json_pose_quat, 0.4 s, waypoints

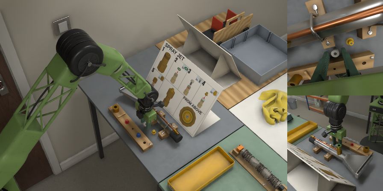R 827 -12 850, 0 0 -100, -1 -100 0, 36. Base. Camera 242 -821 2232, 38 53 -76, 81 -58 0
{"arm": {"position": [0.827, -0.012, 0.850], "rotation": [0.000, -1.000, 0.005, 0.000], "gripper": 0.036}, "base": [0.000, 0.000, 0.000]}

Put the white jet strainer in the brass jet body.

{"arm": {"position": [0.827, -0.012, 0.848], "rotation": [0.000, -1.000, 0.000, 0.000], "gripper": 0.018}}
